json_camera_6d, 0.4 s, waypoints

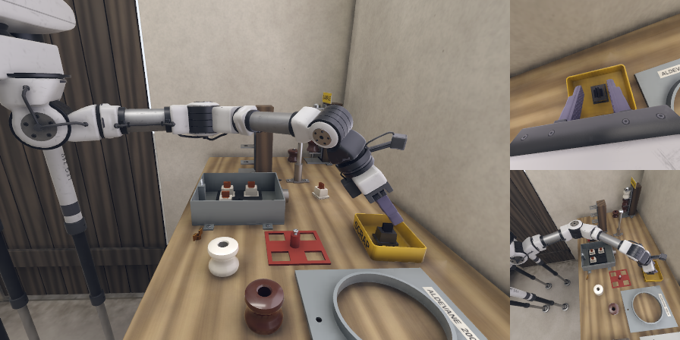R 282 87 527, 62 76 21, -9 33 -94, 42. Base. Camera 330, 1 -94 -33
{"arm": {"position": [0.282, 0.087, 0.527], "rotation": [0.780, -0.563, -0.274, -0.090, 0.333, -0.939], "gripper": 0.042}, "base": [0.000, 0.000, 0.000]}

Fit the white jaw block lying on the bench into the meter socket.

{"arm": {"position": [0.279, 0.083, 0.534], "rotation": [0.777, -0.564, -0.279, -0.092, 0.337, -0.937], "gripper": 0.042}, "base": [0.000, 0.000, 0.000]}
